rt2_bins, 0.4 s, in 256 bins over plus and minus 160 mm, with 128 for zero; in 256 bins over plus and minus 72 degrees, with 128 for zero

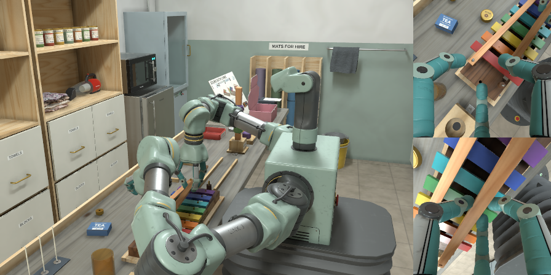R 372 -53 123, 5 0 -100, -100 -6 -5, 21, tips 0 -21 147, 14 9 146, -15 9 145. L 398 195 200, 42 -56 -71, -42 -82 39, 50, tips 0 33 147, 28 -17 146, -28 -17 147. Base. Camera -67 1060 665, 31 -90 -30, -94 -33 -1

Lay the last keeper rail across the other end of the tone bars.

0 116 148 116 128 128 128 245 128 128 128 128 128 128 128 128 128 128 128 128 128 128 128 165 128 128 128 128 128 128 128 128 128 128 128 128
